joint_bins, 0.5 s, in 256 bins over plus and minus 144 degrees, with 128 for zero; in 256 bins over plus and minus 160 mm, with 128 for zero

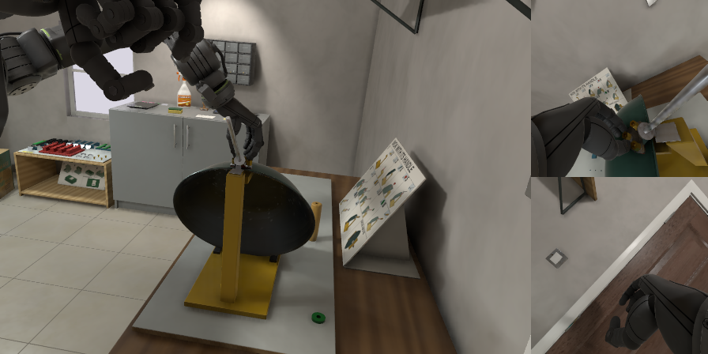R joints 84 63 -56 113 42 -65 50, 602 -279 509, 64 0 -77, 77 0 64, 11, tips 14 23 91, 14 56 92, 5 36 62, -8 34 55, -17 33 50. L joints 123 42 -124 107 72 -72 94, 564 216 314, 0 0 -100, -89 -46 0, 12, tips 12 -27 105, 17 -52 106, 4 -52 105, -11 -52 102, -24 -54 92. Torso joints 784. Base. Camera 701 -532 538, -11 94 -33, 99 15 8

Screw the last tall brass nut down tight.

128 128 128 128 128 128 128 34 128 128 128 128 128 128 128 128 128 128 128 128 128 128 128 128 128 128 128 128 128 128 11 128 124 128 128 133 128 128 132 128 128 132 128 128 132 128 128 128 128 128
